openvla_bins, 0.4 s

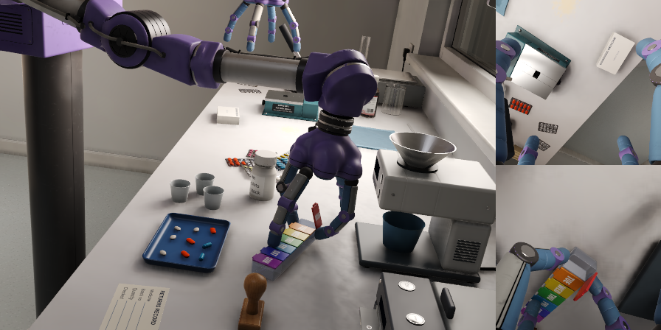R 109 109 987, -20 93 30, 77 34 -54, 36, tips 0 -29 179, 139 0 163, 0 26 177, -105 0 178. L 42 -374 1647, -9 93 36, -31 32 -90, 195, tips 0 110 179, 110 0 179, 0 -110 179, -110 0 179. Camera 478, 9 -93 -36

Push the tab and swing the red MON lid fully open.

129 122 126 103 127 121 57 128 113 134 128 128 128 128 146 136 120 128 126 128 128 128 128 128 128 255 128 128 128 128 128 128 128 128 128 128 128 128
